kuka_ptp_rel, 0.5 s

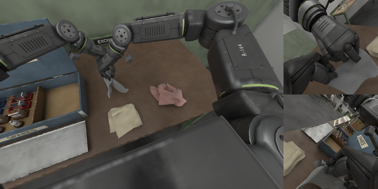R joints 99 31 -104 99 117 -47 -33, 478 4 159, -1 0 -100, 0 100 0, 0, tips 12 30 105, 21 42 105, 5 43 106, -9 36 47, -18 35 42. L joints 95 24 -99 76 123 -57 -48, 557 5 158, -1 1 -100, 0 100 1, 0, tips 18 -31 104, 18 -44 105, 5 -37 105, -9 -36 47, -18 -35 42. Torso joints 685. Base. Head -20 58. Camera 120 -24 540, 49 -18 -85, -34 -94 0

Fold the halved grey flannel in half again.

R: PTP_REL {A1 -1.32, A2 9.33, A3 0.81, A4 2.65, A5 1.26, A6 -3.42, A7 -6.78}
L: PTP_REL {A1 -0.67, A2 -9.39, A3 -0.07, A4 -6.41, A5 -0.88, A6 1.68, A7 2.87}
